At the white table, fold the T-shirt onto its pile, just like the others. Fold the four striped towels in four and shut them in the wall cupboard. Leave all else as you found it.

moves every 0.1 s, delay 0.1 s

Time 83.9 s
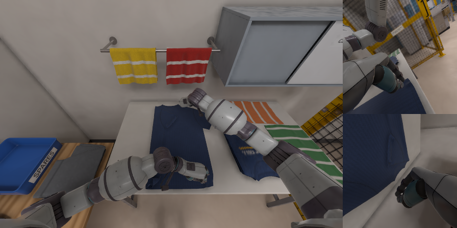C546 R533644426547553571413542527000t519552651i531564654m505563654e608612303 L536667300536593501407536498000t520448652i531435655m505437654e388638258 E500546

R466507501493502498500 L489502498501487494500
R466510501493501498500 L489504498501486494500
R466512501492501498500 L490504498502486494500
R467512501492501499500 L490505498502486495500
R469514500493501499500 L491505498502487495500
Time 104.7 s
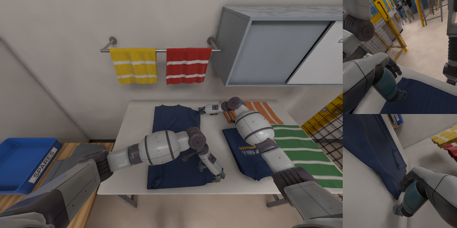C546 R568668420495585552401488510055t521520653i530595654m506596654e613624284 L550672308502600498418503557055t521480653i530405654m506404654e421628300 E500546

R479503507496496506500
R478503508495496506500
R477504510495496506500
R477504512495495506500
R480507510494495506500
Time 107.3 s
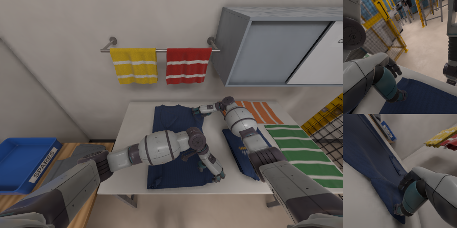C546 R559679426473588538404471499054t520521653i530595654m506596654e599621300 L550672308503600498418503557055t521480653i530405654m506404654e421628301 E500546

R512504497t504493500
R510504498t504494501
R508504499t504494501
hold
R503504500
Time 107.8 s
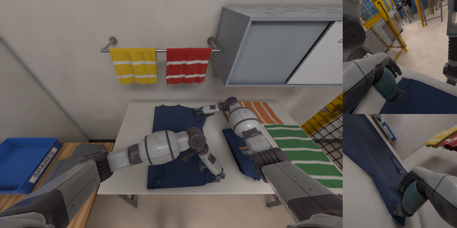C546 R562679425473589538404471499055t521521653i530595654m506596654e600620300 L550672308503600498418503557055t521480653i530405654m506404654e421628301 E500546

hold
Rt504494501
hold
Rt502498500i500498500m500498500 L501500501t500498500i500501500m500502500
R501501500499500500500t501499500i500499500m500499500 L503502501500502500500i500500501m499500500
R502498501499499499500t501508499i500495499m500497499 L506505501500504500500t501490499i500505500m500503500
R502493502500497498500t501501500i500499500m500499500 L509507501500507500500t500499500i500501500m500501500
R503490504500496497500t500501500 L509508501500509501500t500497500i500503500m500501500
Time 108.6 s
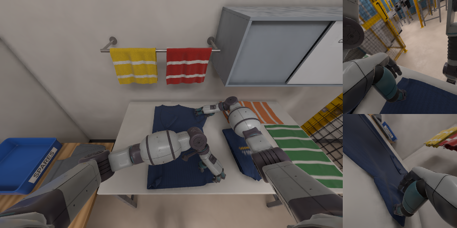C546 R563677425474589537404473497047t522525653i530592654m506593654e601619300 L552674308503600498421503561046t522474653i530408654m506407654e425628302 E500546

R505493506500495494500t500511498i500493499m500496499 L506509501500507501500t499502500i499500500m500501500
R508498508501493491500t499500500i500499500m500499500 L503509500500505500500t500501500
R510502510501492490500t500504500i500498500m500498500 L500508500500504500500
R512501513501493491500t500495501i500503501m500500501 L500506500500503500500
R510501510500495493500 L500504500500502500500i501500500
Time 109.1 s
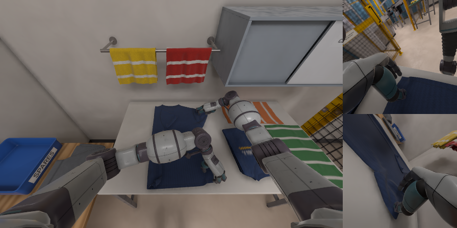C546 R567676429482591536402486486042t521528653i530590654m506591654e599610310 L554677308502600498427502569048t521476653i529408654m506408654e429628303 E500546

R508502506500497496500 L500503500500502500500
hold
hold
R500500500500500499500
hold
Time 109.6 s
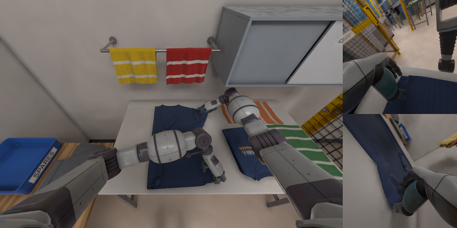C546 R570676431485592536402491482046t521525653i530591655m506591654e597607313 L554678308502600498429502570048t522476653i530408654m506408654e429628303 E500546

hold
R499502500 L500502500
R498504500 L499503501
R496507499500500499500 L497506502
R495509499 L496508502
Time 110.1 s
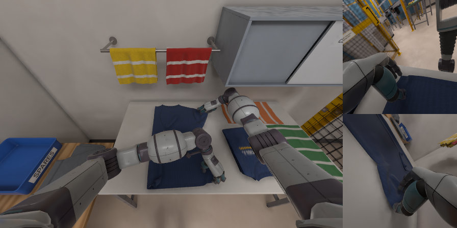C546 R569677431486592536402492482046t521525653i530591655m506591654e597608313 L554679309502600498429502570048t521476653i530408654m506408654e429628303 E500546

R495510499500500499500 L495509502
R496509500500500499500 L496508503
R497507500500500499500 L497506503
R498505500500500499500 L498504501
hold
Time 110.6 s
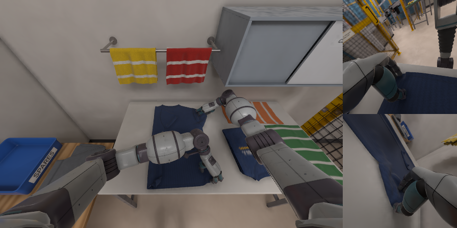C546 R567681432487592536402494482046t521525653i530591655m506591654e595608313 L552682310502600498429502570047t522475653i530408654m506408654e428628303 E500546

hold
Lt500502500
Lt500503501i499500500
Rt501502500i500498500m500498500 Lt500500501i500502500m500502500
R499503500t501505500i500495500m500495500 L499504502t500497500i500504500m500504500
R498503500m500495500 Lt500496500i500504500m500504500
R498503500i500495500m500495500 L499504502t500496500i500504500m500504500
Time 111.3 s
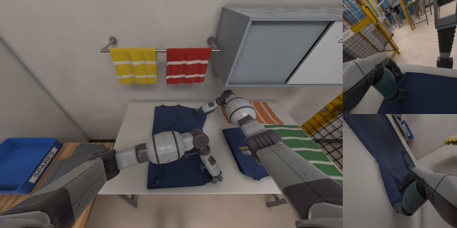C546 R567681431488593536402494482041t520527653i529589655m506588655e595609313 L552682310501600499429502570043t521474653i530410654m506410654e428628303 E500546

R499503500t501504500i500495500m500495500 L499504502i500504500m500504500
R499503500i500495500m500495500 Lt500496500i500504500m500504500
R499503500t501504500i501494500m500495500 L499504501t500496500i500504500m500504500
R499503500t501504500i501494500m500495500 L499504501t500496500i500504500m500504500
Ri500494500m500495500 L499504502t500495500i500504500m500504500
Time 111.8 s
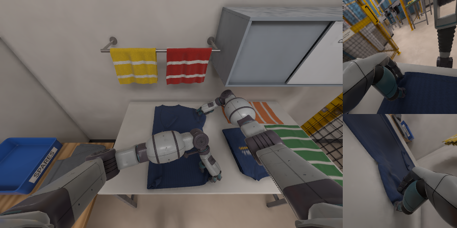C546 R566681431487592536402494482028t521532653i530582655m506579655e595609313 L551682311501600499429502570033t521470653i530417654m506417654e428628303 E500546

R500503500t500504501i500493500m500495500 Lt500495500i500504500m500504500
R500503500t500504500i500493499m500495500 L499504501t500495500i500505500m500504500
R500504500t500505500i500492499m500495500 L499504501t500495500i500505500m500504500
R500504500t500506500i500493500m500495500 Lt500495500i500505500m500504500
R499503500i500494500m500495500 L499504501t500495500i500505500m500504500
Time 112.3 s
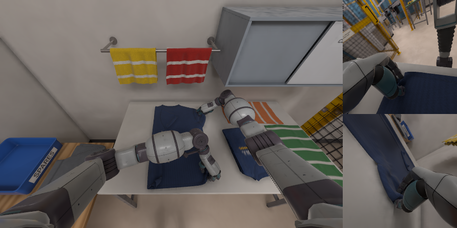C546 R565681431487592536402493482016t521537653i529575655m506572655e595610313 L551682311501600499429502570022t521465653i530423655m506423654e428628303 E500546

Rt500505500i501493500m500494500 L499504501t500494500i500505500m500504500
R500504500t500506500i501492499m500494500 L499504502t500494500i500505500m500505500
R500504500t500507500i500491499m500494500 Lt501494500i500505500m500505500
Rt500507499i500491498m500494499 Lt500494500i500505500m500505500
Rt500508499i500492498 Lt500493500i500506500m500505500
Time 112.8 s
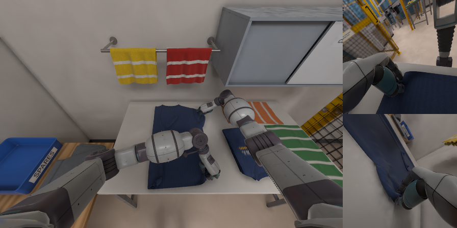C546 R564681431487592536402493482003t521543654i530568656m506565656e595610313 L551682311501600499429502570008t521459654i530430655m506430654e427628303 E500546

Rt501512497i500491497m500496498 Lt500493499i500506500m500505500
Rt503524492i499484494m500492496 Lt500492499i500507499m500505500
Rt504535485i498476489m501488493 Lt500497499i500506499m500505500
Rt504537484i498475489m501487493 Lt501495499i500504499m500501500
Lt502482494i499512495m500505497
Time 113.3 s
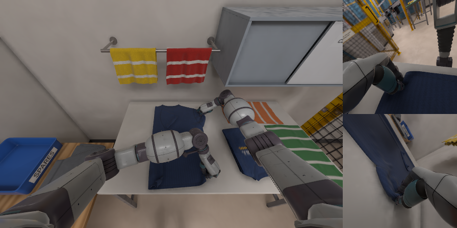C546 R564681431487592536402493482000t521546654i531565655m505562655e595610313 L551682311502600499429502570000t521455654i530435656m506436655e427628303 E500546

Lt503470489i499520492m501508495
Ri497475489 Lt504463484i498525489m501511494
Li495523489
Li493519491
Rt504537484m503490495 Li495522490
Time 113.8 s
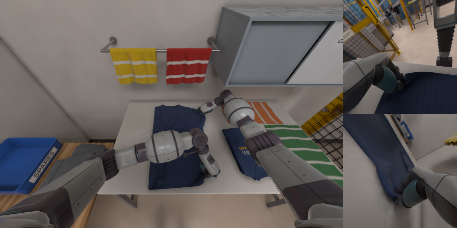C546 R564681431487593536402494482000t521545654i531564655m504560654e595610313 L551682311502600499429502570000t519452653i532438655m505437654e427628303 E500546

hold
R501503500501501499500 L500502501i497523489
R501501500503502499500 L499500500499499499500t506465485
R499496499506505499500 L499496499499497499500
R497492498509507498500 L499491498499496499500
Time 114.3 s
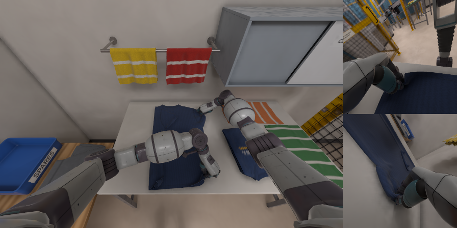C546 R564680430490591540401496486000t521545654i531564655m506560654e598613307 L550682310502600498427503569000t519452653i532437655m505437654e426628302 E500546

R495487497512508498500 L499488497499495499500
R494486496513508498500e520517469 L498489497499494499500
R493488496512508496500 L497492497498493498500
R492487497511507494500 L495493498498491496500
R490487496510507493500t504534486i498477490m501490495 L494494497497490496500
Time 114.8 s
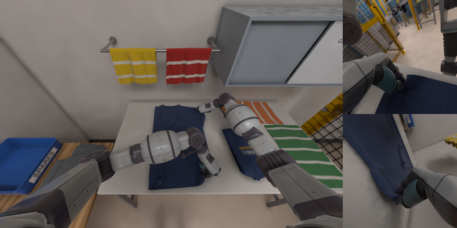C546 R561672430504581559400505500000t521545654i531564655m506560655e607622293 L549676310507600496420508559000t519452653i532437655m505437654e420629299 E500546

R487487496511507493500 L493494496497489496500
R487488495511507493500t503528490i499481492m501492496 L494494497497489495500
R488488495510507493500t503525491i500484493m501494496 L493497496497490496500
R490490497508505495500 L494498498498493497500
R492494498505503497500t501519494i493490496m501495497 L496499499499495498500
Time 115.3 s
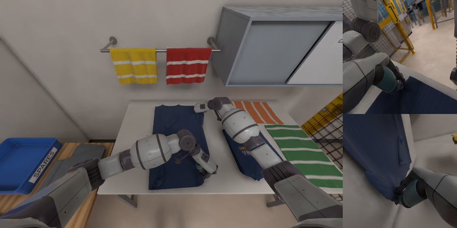C546 R556664429521569570402516514000t522546654i535563655m506561655e609627285 L546673308514599493411516544000t519452653i532437655m505437654e411632291 E500546

R496498500502502498500 L498501499
R499501500501501499500i497487495 L500501499
hold
hold
hold
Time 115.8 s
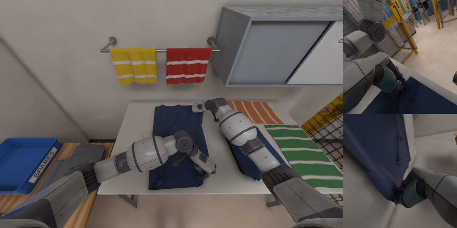C546 R555663429524566571403517517000t520546654i531564655m506562655e608628284 L546673308515599493410517541000t519452653i532437655m505437654e410633290 E500546

hold
hold
hold
hold
hold
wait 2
